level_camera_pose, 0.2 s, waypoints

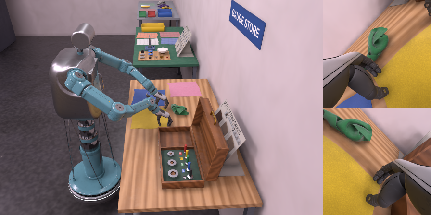R 22 1128 1556, 0 100 0, 100 0 5, 40, tips 15 20 124, 24 74 125, 6 75 125. L 4 1127 1784, 0 100 0, -100 0 -5, 40, tips 15 -19 124, 24 -75 126, 7 -74 126. Base. Camera 1143, 0 53 84, 100 0 0
R505782639500600500600500505040t500500500i500500500m500500500 L501782696500600500400500495040t500500500i500500500m500500500 B500500500

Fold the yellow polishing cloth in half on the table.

L501783696500600500400500495040t500500501
